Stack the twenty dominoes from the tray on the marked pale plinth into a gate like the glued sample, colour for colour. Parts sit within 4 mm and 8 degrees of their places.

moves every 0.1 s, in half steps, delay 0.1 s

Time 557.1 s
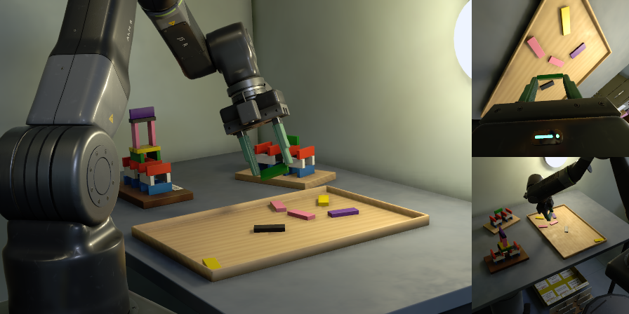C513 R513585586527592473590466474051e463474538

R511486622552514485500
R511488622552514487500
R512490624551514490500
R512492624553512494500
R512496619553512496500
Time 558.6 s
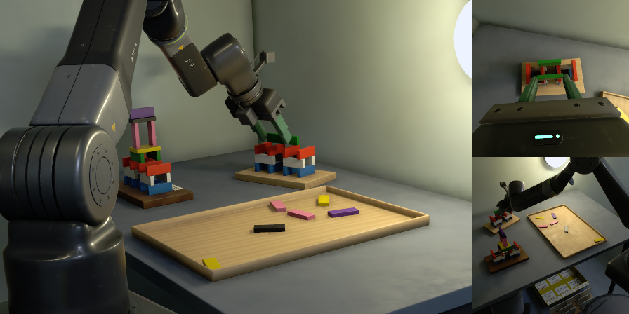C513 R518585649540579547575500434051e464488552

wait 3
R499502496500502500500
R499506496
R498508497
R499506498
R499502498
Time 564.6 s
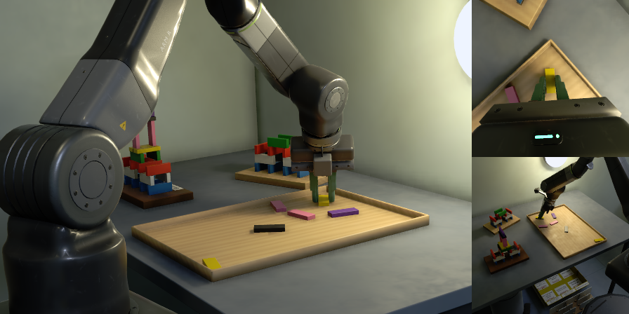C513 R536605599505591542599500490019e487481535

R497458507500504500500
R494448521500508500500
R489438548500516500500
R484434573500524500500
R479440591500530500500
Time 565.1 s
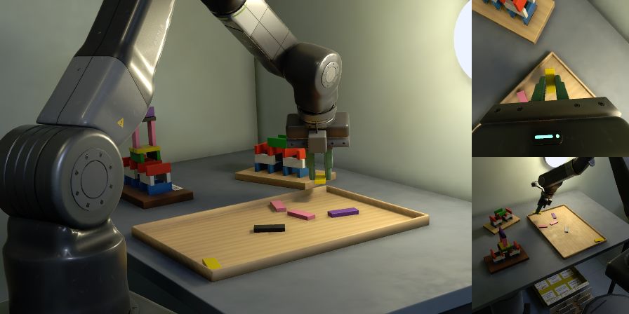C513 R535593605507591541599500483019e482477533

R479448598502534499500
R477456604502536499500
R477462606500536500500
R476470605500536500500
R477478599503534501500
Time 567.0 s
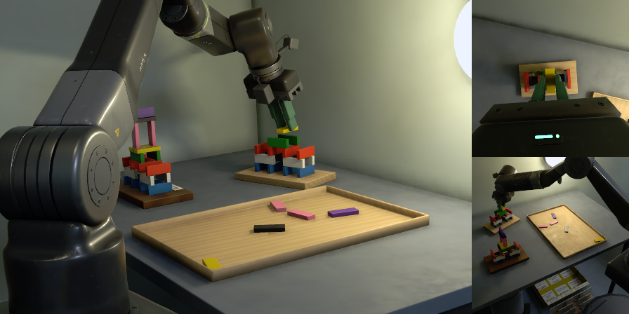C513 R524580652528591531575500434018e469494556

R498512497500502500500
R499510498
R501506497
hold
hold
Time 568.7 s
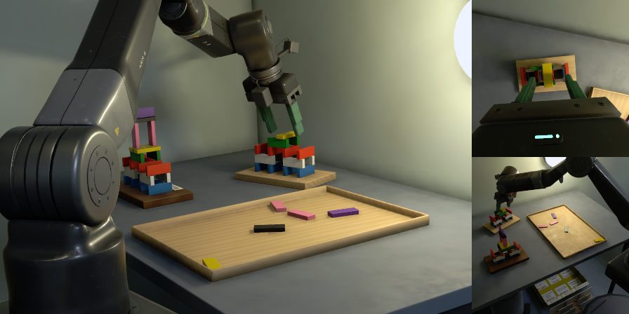C513 R523581648525592529574501433060e468493555

R466474391485508522500
R463480383483508525500
R463486378484508527500
R462488377484510527500
R461490375484510527500
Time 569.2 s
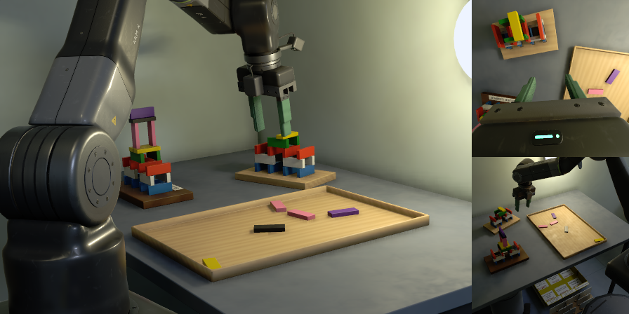C513 R514576618507599515568506427060e467477540

R462494374485510529500
R462498377488510529500
R462500377488512529500
R461502375489512531500
R462504377491512530500
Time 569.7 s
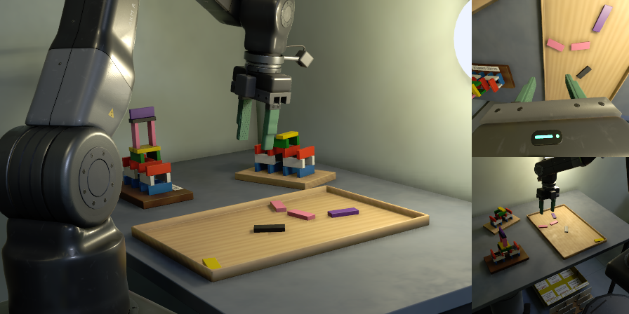C513 R505575587484599505559513420060e467466523

R462508377491512530500
R462512377492512532500
R463516378495512532500
R463520378497512531500
R462526381495512529500
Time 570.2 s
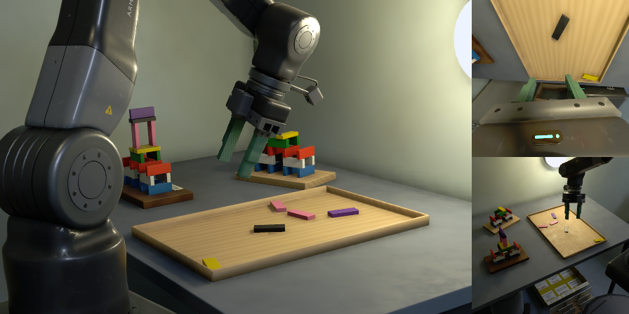C513 R494578551455589502543524413060e470460509

R463534383495514529500
R466544391497514528500
R470550404499512524500
R478552431499508517500
R486548457501504512500
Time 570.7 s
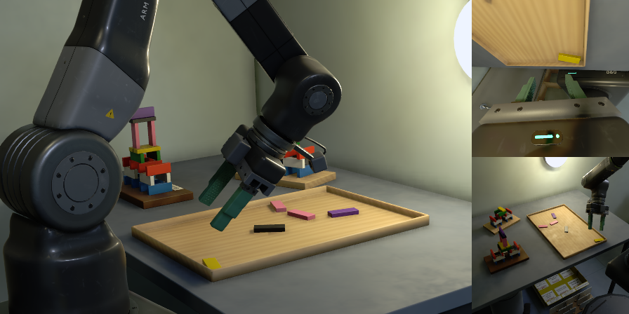C513 R486588524436576507526530408060e481462503

R493532478499502506500
R496516491
R498506497
hold
R500500500
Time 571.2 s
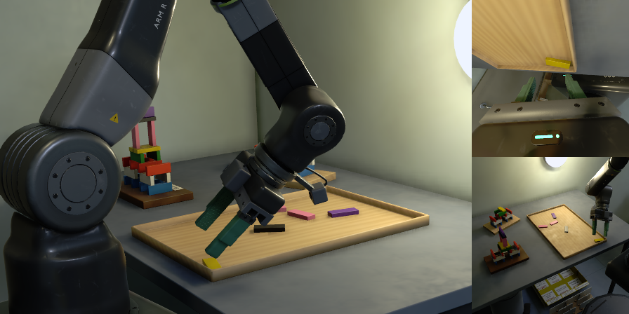C513 R484596518432573508522531408060e490466506

hold
hold
hold
R498500501
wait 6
R499502498506500501500
R498504497511500502500
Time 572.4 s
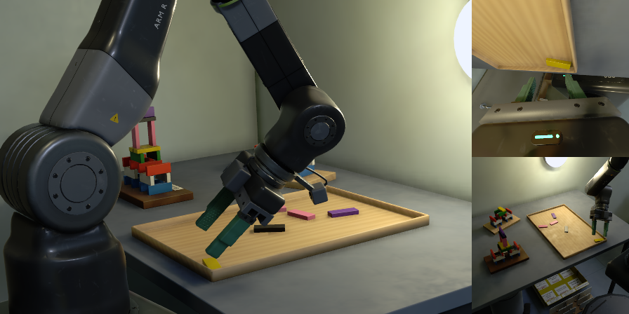C513 R484596518432573508522531408060e490467506

R499506496509500503500
R498510497506500501500
R499512498
R499510498
R500508500
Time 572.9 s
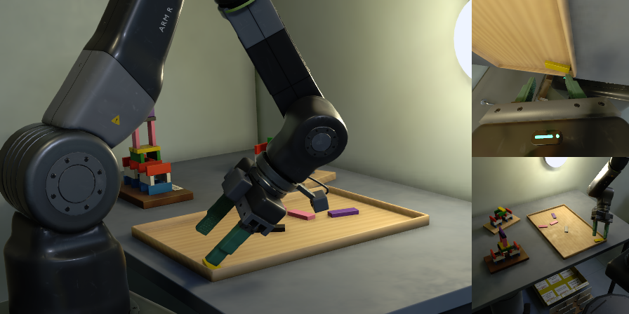C513 R484598518431571513522537410060e494468506

hold
R498500504
R497500507
R494500513
R493500519
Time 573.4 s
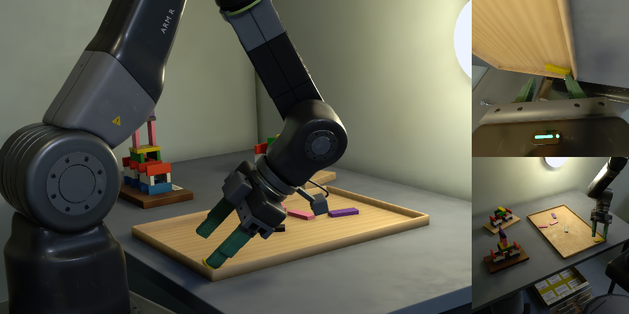C513 R484599519431571512522537410060e494469507

R493500519
R495500518
R494500513
R496500508
R497492502
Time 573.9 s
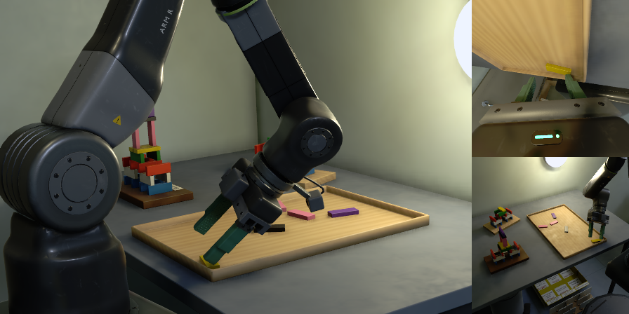C513 R483599523431571512522537410060e493469510

R498484501
R501488497494500499500
R502496496486500497500
R504502495472500494500
R506506494460500490500
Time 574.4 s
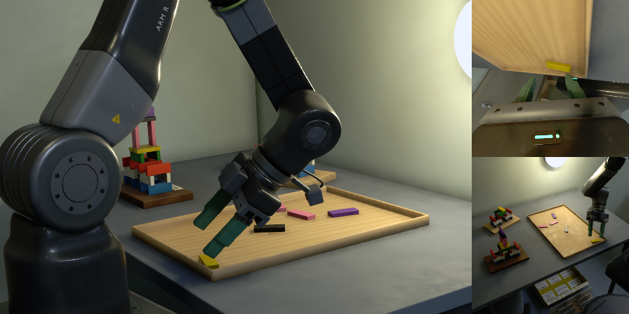C513 R483597523432572509522532408060e490468509

R506510494460500490500
R503510493468500492500
R501508494481500496500
R501506497492500498500
hold
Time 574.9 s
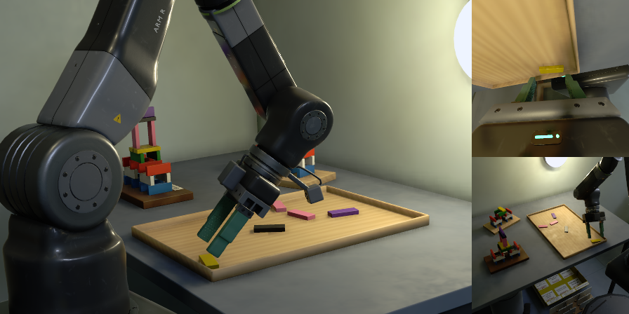C513 R485600522437576486523501403060e487469516

hold
R499500498
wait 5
R499506498499498498500
R498514497499496498500
R496516498
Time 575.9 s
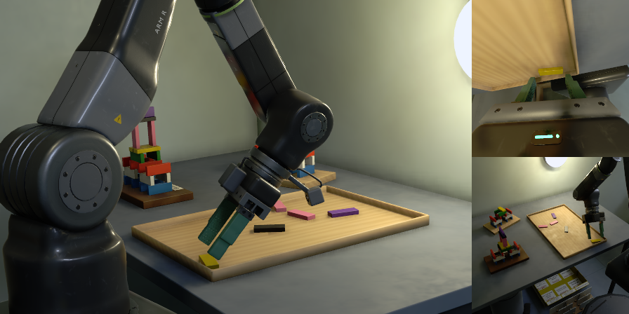C513 R485601522438577485524500403060e487470517

R499514498
R499508498
R499504498
hold
hold
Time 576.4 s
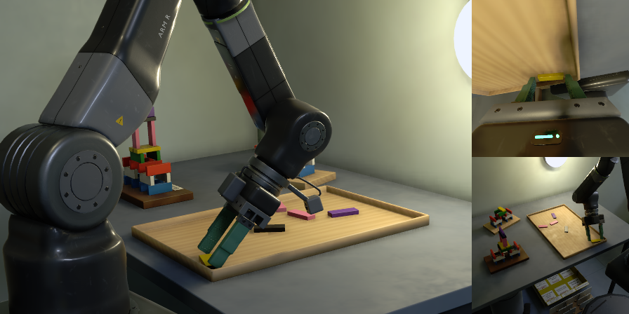C513 R485604522438577484525500403060e489472520

hold
R500500500500500500486
hold
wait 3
R499498498500500500493
R499492498500500500504
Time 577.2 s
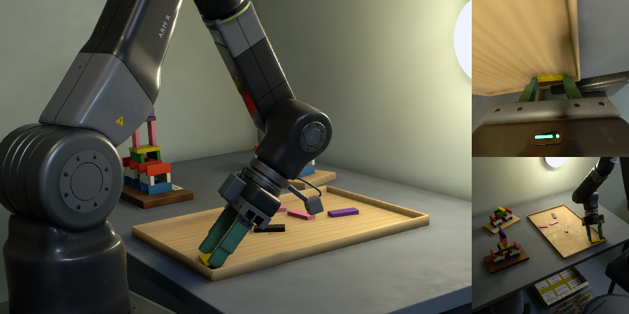C513 R485604522438577484525500403051e489472520

R499482498
R500470507500502500500
R504460524500506500500
R513454552500510500500
R522454584500518500500
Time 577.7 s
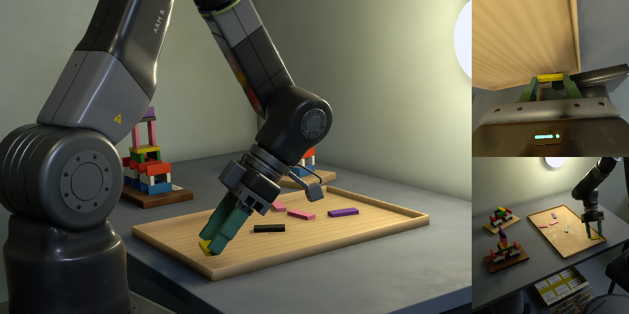C513 R485600523438577484524500403051e485469517

R528458608500524500500
R531462619501526502500
R533468622501526502500
R532472625503528501500
R532476625502528499500
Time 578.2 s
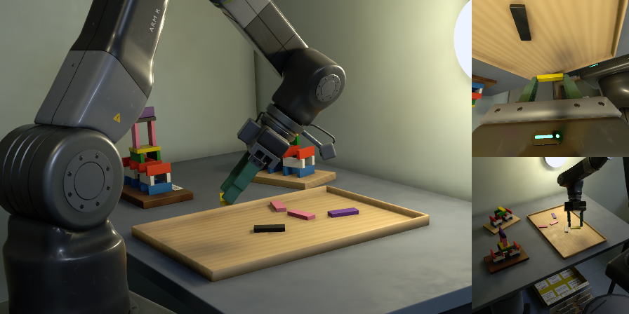C513 R493587553436577497503499400051e483469520

R534476624502528499500
R532480625501528502500
R532482625503528501500
R535482625502528499500
R535484625502528499500
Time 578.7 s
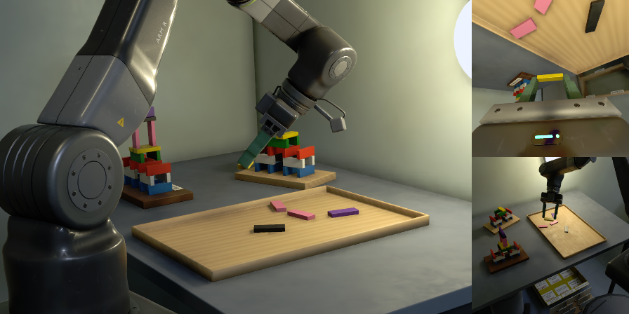C513 R502581588437577514478499403051e485477530

R535486625502528499500
R533488627503528501500
R535490625503528501500
R535492626502528499500
R534494624502528499500
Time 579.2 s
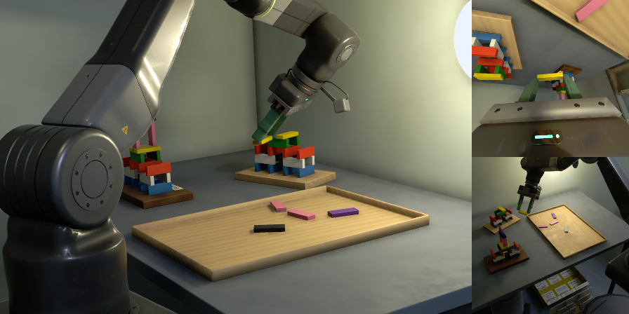C513 R510577619442577528456499410051e489489543

R535496618502526499500
R530502603503524501500
R524508580503520501500
R517510551502512499500
R508512523502506499500
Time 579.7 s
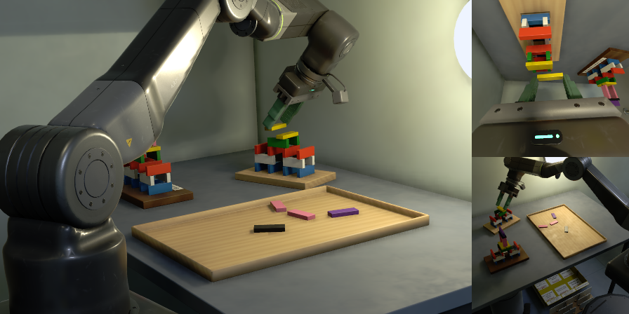C513 R518577653450577541436499423051e491508556

R502508506
hold
hold
R499500496
hold
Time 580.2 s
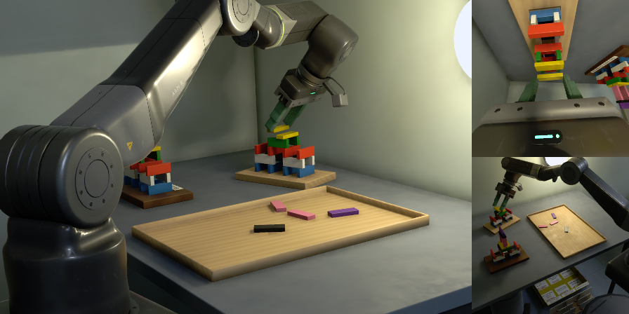C513 R519579656452577543434500425051e492512558

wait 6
R499496496
hold
hold
R501498497
hold
hold
R501504497
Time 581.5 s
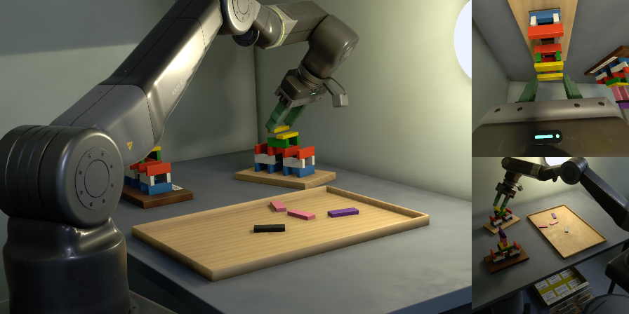C513 R519579656452577543434500425051e492512558

R502510496
R499510496
R499508496
R499504498
R501502497
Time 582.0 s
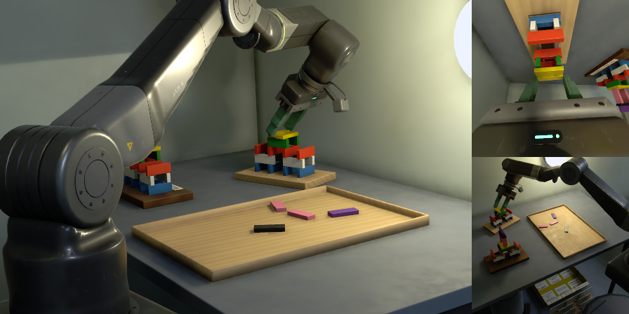C513 R520582655452577543434500425051e492512558

hold
hold
R499500498
hold
hold
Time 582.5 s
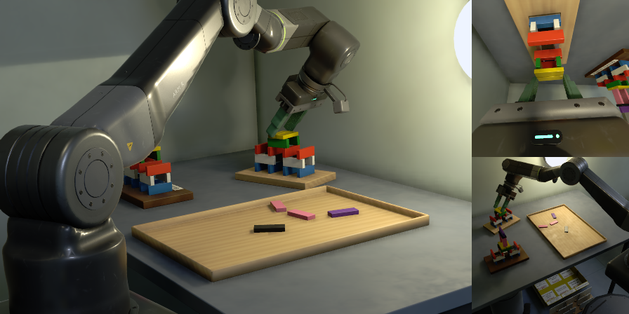C513 R520582656452576543434500425051e492513558

R499500498500500500510
R499500498500500500509
hold
R501498497
R501494497
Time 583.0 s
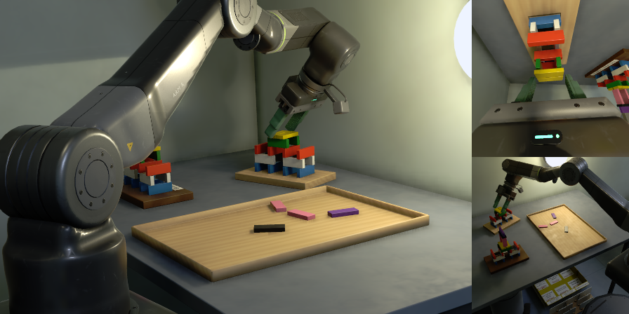C513 R520582656452576543434500425060e492513558

R499484496
R498474494
R501472476
R501476451500502500500
R503486417501506502500
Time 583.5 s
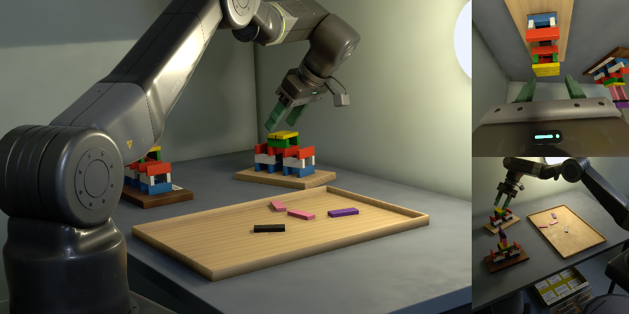C513 R520578652452577543434500425060e492509556

R504500387502506503500
R506510371502506503500
R505518370502508503500
R503524371502508503500
R503528371502508503500
